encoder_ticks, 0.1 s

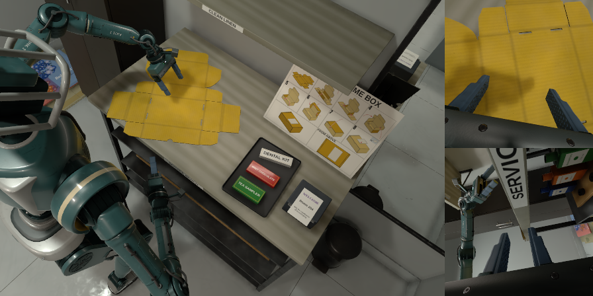R joints -11 57 -48 118 31 23 -94, 316 -103 0, 60 80 -1, 0 -2 -100, 30. L joints 100 22 -123 68 -43 44 -53, 598 66 70, 14 -50 -86, -97 -24 -1, 90. Torso joints 395. Base. Camera -31 -596 1095, 45 27 -85, 64 -76 9
1924,2698,1506,3386,2397,2313,977,30,3184,2299,645,2822,1558,2546,1450,90,395,0,0,2048

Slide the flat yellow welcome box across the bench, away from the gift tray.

1924,2698,1506,3386,2397,2314,978,30,3121,2267,649,2774,1552,2504,1455,90,395,0,0,2048
